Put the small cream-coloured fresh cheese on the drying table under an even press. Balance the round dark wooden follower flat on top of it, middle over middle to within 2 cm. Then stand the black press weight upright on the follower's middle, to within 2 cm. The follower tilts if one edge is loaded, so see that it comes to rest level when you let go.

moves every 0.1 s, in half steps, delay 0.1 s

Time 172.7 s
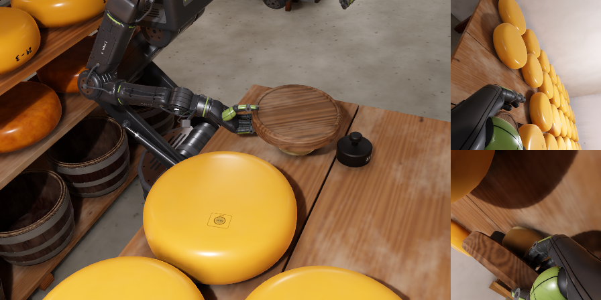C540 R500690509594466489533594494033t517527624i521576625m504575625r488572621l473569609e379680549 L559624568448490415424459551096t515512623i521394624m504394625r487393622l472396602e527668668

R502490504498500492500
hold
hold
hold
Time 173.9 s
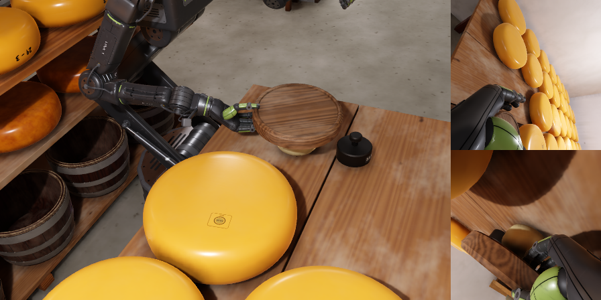C540 R500689510593466488534594494033t517527624i521576625m504575625r488572621l473568609e379680550 L559624569448490415424459551096t515512623i521394624m504394625r487393622l472396602e527668668

R502512508493498483500
R500522509493498483500
R498522505494500485500
R502512504
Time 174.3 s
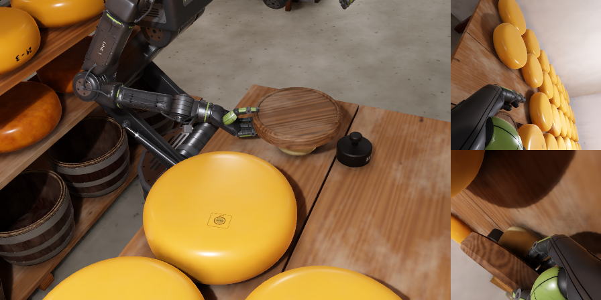C540 R500694511591460491539591491033t515528624i521576625m504576625r488573621l473569609e376676539 L559624569448490415424459551096t515512623i521394624m504394625r487393622l472396602e527668668

R504508503497502490500
R505500504
R505494504
hold
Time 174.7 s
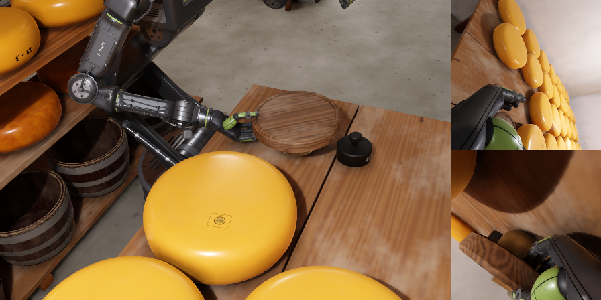C540 R500697511590458490541591490033t515527624i521575625m504575625r488573621l473569609e376673534 L559624569448490415424459551096t515512623i521394624m504394625r487393622l472396602e527668668

hold
R503496505500500500500t500522493i499486498m500491498r500497499l500499500
Rt500502500i500499500m500499500r500499500l500499500
R503496505t500498500i500502500m500502500r500502500l500502500
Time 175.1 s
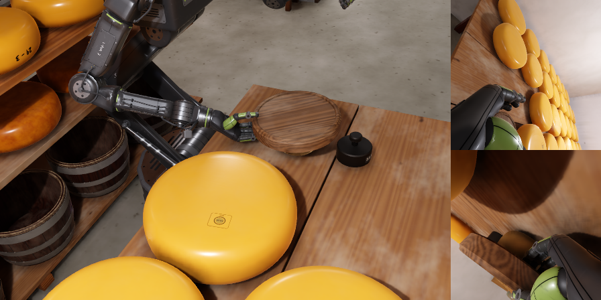C540 R500697511591459490540591490034t515526624i521575625m504575625r487573621l473569609e377675538 L559624569448490415424459551096t515512623i521394624m504394625r487393622l472396602e527668668

Rt500497500i500504500m500505500r500505500l500505500
Rt500488499i500509500m500510500r500508500l500514500
Rt500479499i500518500m500516500r500514500l500518500
Rt500482499i500512500m500509500r500510500
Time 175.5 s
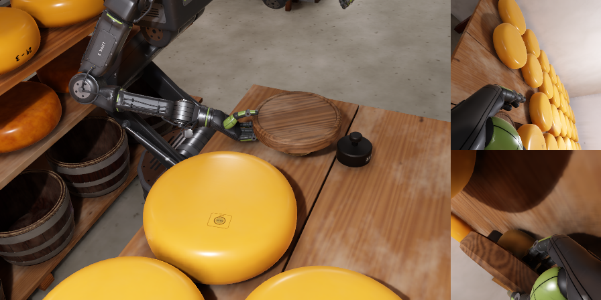C540 R500696511590458490541591490055t515515624i521585625m504585625r487581621l473582610e377674536 L559624569448490415424459551096t515512623i521394624m504394625r487393622l472396602e527668668

Rt500491500i500502500m500502500
Rt500499500i500495500
Rt500502501
R489500501
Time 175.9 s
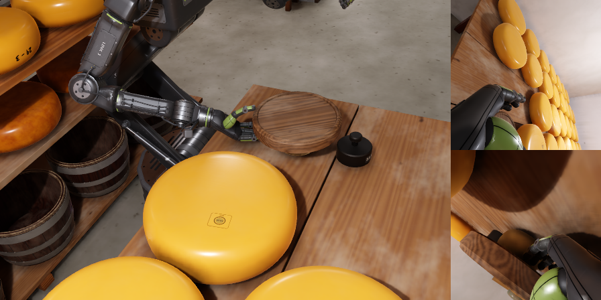C540 R500696511590458490541591490067t515506624i521587625m504587626r487587621l473589609e377674535 L559624569448490415424459551096t515512623i521394624m504394625r487393622l472396602e527668668

R472500503t500501500
R451500506
R434502508
R434488508496498502500e456434469
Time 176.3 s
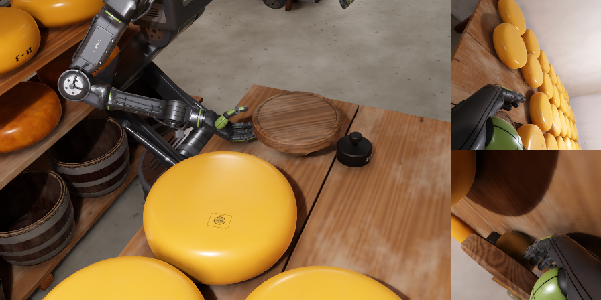C540 R491697512590458490541591490065t515507624i521587625m504587626r487587621l473589609e370663526 L559624569448490415424459551096t515512623i521394624m504394625r487393622l472396602e527668668

R446458506492496506500e451444501
R465428503490494510500e449460536
R485404501485490510500e455496585
R499398498482488512500e478528598
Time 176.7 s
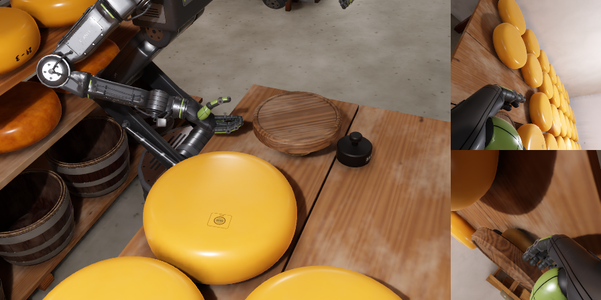C540 R482683513593464499535592485065t515507624i521587625m504587626r487587621l473589609e359656535 L559624569448490415424459551096t515512623i521394624m504394625r487393622l472396602e527668668

R510408493480486518500
R524430485477484521500
R538460482475484520500
R548482479475484520500
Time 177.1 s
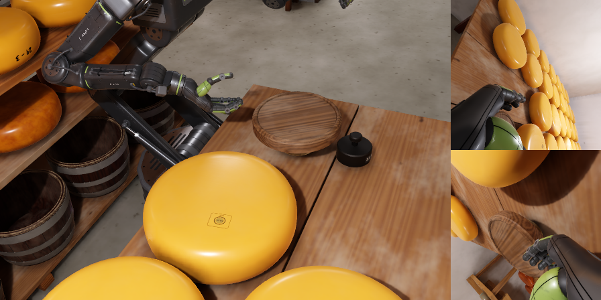C540 R487669512597480515524593472065t515507624i521587625m504587626r487587621l473589609e363662535 L559624569448490415424459551096t515512623i521394624m504394625r487393622l472396602e527668668

R554494478476484522500
R557498479476484522500
R558500480475484520500e564484407
R558500480476484522500
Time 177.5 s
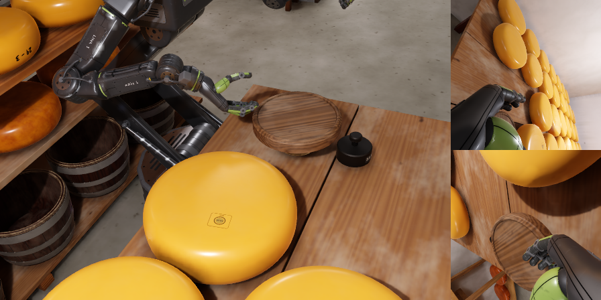C540 R499669507596499528513589457065t515507624i521587625m504587626r487587621l473589609e376662516 L559624569448490415424459551096t515512623i521394624m504394625r487393622l472396602e527668668

R555500480476484522500
R555500480476484522500
R556500481476484522500
R558496480475484520500
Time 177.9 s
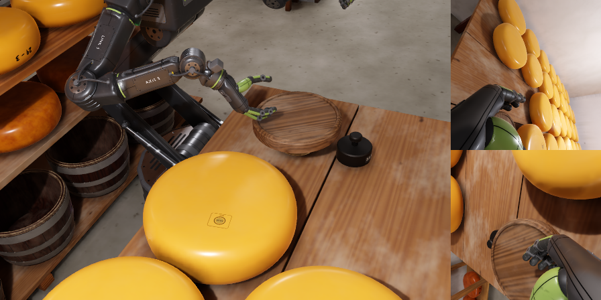C540 R511670503590521538505581442065t515507624i521587625m504587626r487587621l473589609e393656500 L559624569449490415424459551096t515512623i521394624m504394625r487393622l472396602e527668668

R558496480475482520500
R557496483476482522500
R557496483476484522500
R559496484475484520500
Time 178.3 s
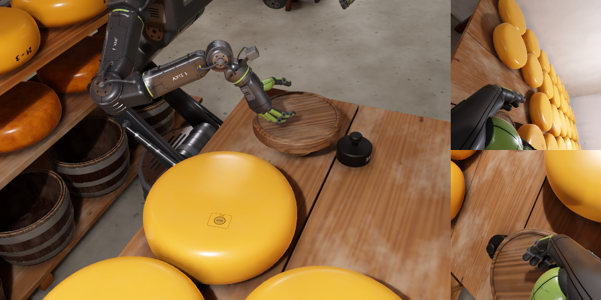C540 R524672499579543543501569428065t515507624i521587625m504587626r487587621l473589609e412656494 L559624568449490415424459551096t515512623i521394624m504394625r487393622l472396602e527668668

R559496484475484520500
R558498485475484520500
R558500485475484520500
R559504484475484520500
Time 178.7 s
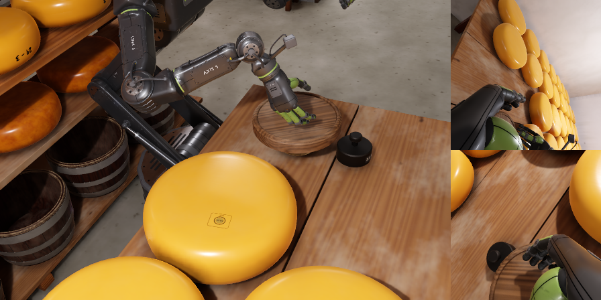C540 R536673495565563542501555416065t515507624i521587625m504587626r487587621l473589609e432654493 L559624569448490415424459551096t515512623i521394624m504394625r487393622l472396602e527668668

R561508483475484520500
R561514483475484520500
R563520482473484521500
R563522482475486520500
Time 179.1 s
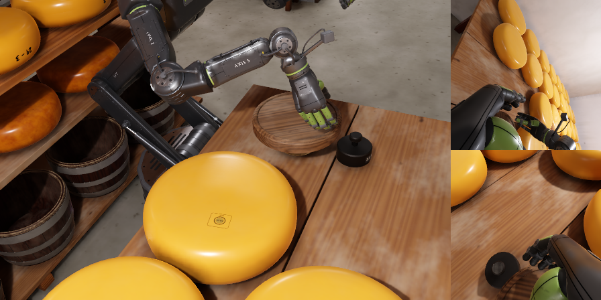C540 R550677490548580536505538408065t515507624i521587625m504587626r487587621l473589609e451650497 L559624569448490415424459551096t515512623i521394624m504394625r487393622l472396602e527668668

R559522484478488519500e575470526
R548518488481488515500
R536512490485492510500
R522508495490496507500
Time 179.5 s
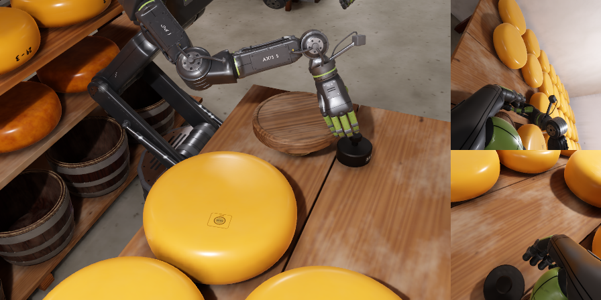C540 R561682487535590527509526404065t515507624i521587625m504587626r487587621l473589609e465645502 L560624569448490415424459551096t515512623i521394624m504394625r487393622l472396602e527668668

hold
hold
hold
hold
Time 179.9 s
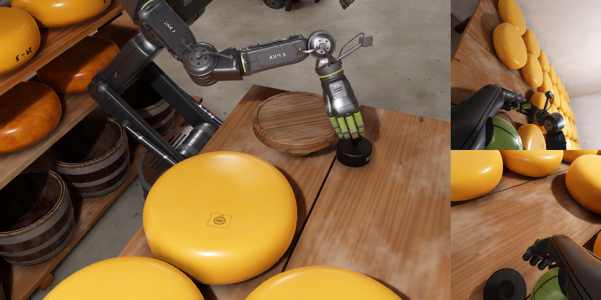C540 R562683487533591526510524403065t515507624i521587625m504587626r487587621l473589609e467644503 L559624569448490415424459551096t515512623i521394624m504394625r487393622l472396602e527668668

hold
R498500501
R497502499
R496504497
hold
